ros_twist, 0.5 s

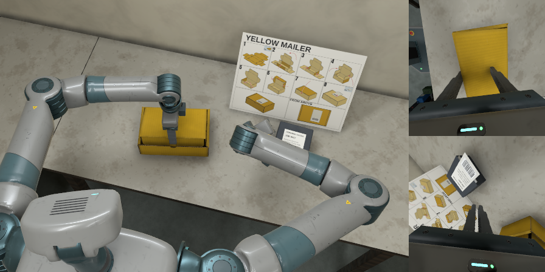R 615 -303 144, 55 -19 -81, -44 76 -48, 8. L 598 -15 109, 3 0 -100, 99 14 3, 81. Base. Camera -73 -227 1396, 46 7 -89, 17 -99 1

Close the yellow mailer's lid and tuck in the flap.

right_twist: {linear: {x: -0.094, y: -0.082, z: -0.034}, angular: {x: -0.52, y: -0.43, z: 0.46}}
right_gripper: {position: 0.011}
left_twist: {linear: {x: -0.013, y: -0.003, z: -0.030}, angular: {x: -0.01, y: -0.01, z: 0.00}}
left_gripper: {position: 0.110}
cmd_vel: {linear: {x: 0.000, y: 0.000}, angular: {z: 0.000}}
